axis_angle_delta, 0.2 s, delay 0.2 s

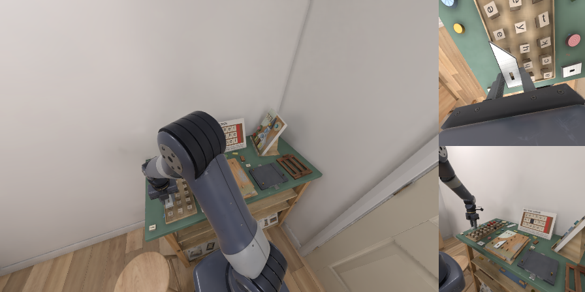R 428 223 71, 0 1 -100, 1 -100 -1, 35. Base. Camera 20 125 702, 71 -27 -65, -35 -94 0

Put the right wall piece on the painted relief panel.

position: -0.8 -9.6 0.0; rotation: -0.74 0.30 -0.60 0.8; gripper: 0.1
base: 0.0 0.0 0.0
